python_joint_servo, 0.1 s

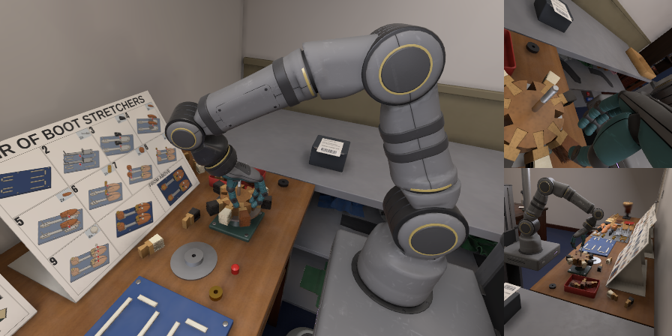R joints -11 19 1 100 -15 95 160, 378 11 118, 0 -1 -100, -81 -59 1, 24, tips 12 21 105, 20 57 105, 6 58 106. Torso joints 472. Base. Camera 209 430 486, 30 -80 -53, -92 -38 6
arm.servo_j([-0.191, 0.335, 0.022, 1.754, -0.261, 1.657, 2.786])
arm.gripper.move(0.024)
arm.move_thumb(0.012, 0.021, 0.105)
arm.move_index(0.020, 0.057, 0.105)
arm.move_middle(0.006, 0.058, 0.106)
torso.move(0.472)
base.move(0.000, 0.000, 0.000)

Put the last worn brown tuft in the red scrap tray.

arm.servo_j([-0.191, 0.374, 0.019, 1.789, -0.254, 1.580, 2.805])
arm.gripper.move(0.022)
arm.move_thumb(0.012, 0.023, 0.105)
arm.move_index(0.020, 0.056, 0.105)
arm.move_middle(0.006, 0.056, 0.106)
